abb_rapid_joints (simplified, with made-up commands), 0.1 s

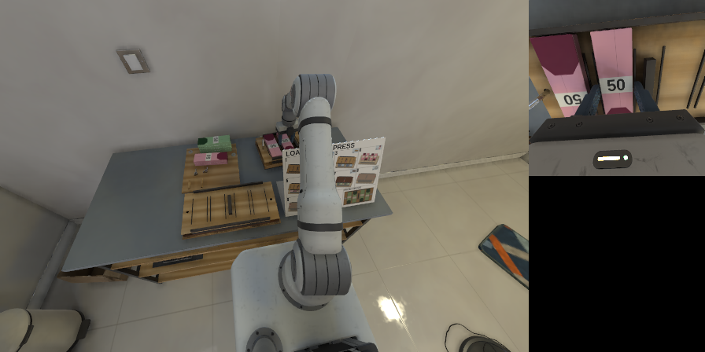R joints 10 54 76 0 50 -16, 705 -109 76, 0 0 -100, 10 -99 0, 56. Torso joints 482. Base. Head -10 53. Camera -3 137 755, 59 -11 -80, -18 -98 0
MoveAbsJ [9.6,53.9,75.9,0.1,50.2,-15.6], v10, fine, tool0;
g_MoveTo 55.8;
Set_torso [482.1];
Set_base [0.0,0.0,0.0];
Set_head [-10.2,53.2];

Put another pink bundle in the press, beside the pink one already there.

g_MoveTo 60.7;
Set_base [0.1,0.0,0.0];
